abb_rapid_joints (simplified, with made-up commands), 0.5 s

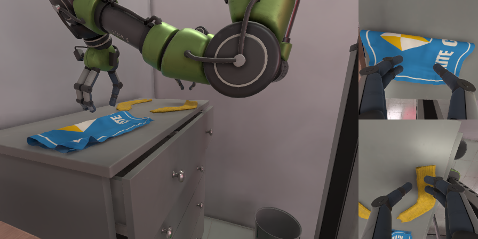R joints 14 2 120 22 -87 151, 499 -283 266, 0 0 -100, -94 -35 0, 24, tips 0 -21 145, 12 20 147, -12 20 147. L joints 9 5 114 42 -107 99, 507 214 256, 17 2 -98, 8 -100 -1, 62, tips 0 40 145, 12 -39 146, -12 -38 147. Torso joints 741. Base. Camera 90 542 328, 47 -85 -24, -88 -48 -2
T_ROB_R: MoveAbsJ [14.1,1.9,120.0,21.5,-87.2,151.4], v10, fine, tool0;
T_ROB_R: g_MoveTo 23.8;
T_ROB_R: Set_thumb [0.0,-20.9,145.4];
T_ROB_R: Set_index [11.5,20.0,146.8];
T_ROB_R: Set_middle [-11.5,20.0,146.6];
T_ROB_L: MoveAbsJ [8.8,4.6,114.5,42.4,-107.3,99.3], v10, fine, tool0;
T_ROB_L: g_MoveTo 61.6;
T_ROB_L: Set_thumb [0.0,40.0,145.3];
T_ROB_L: Set_index [11.5,-38.8,146.4];
T_ROB_L: Set_middle [-11.5,-38.5,146.5];
Set_torso [741.0];
Set_base [0.0,0.0,0.0];

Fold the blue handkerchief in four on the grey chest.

T_ROB_R: MoveAbsJ [14.1,1.9,120.1,21.6,-87.2,151.4], v10, fine, tool0;
T_ROB_R: g_MoveTo 23.6;
T_ROB_R: Set_thumb [0.0,-20.4,145.2];
T_ROB_R: Set_index [11.5,19.4,146.6];
T_ROB_R: Set_middle [-11.5,19.8,146.3];
T_ROB_L: MoveAbsJ [9.3,6.6,102.6,42.2,-107.9,98.6], v150, fine, tool0;
T_ROB_L: g_MoveTo 62.1;
T_ROB_L: Set_thumb [0.0,40.3,145.3];
T_ROB_L: Set_index [11.5,-39.2,146.4];
T_ROB_L: Set_middle [-11.5,-38.9,146.5];
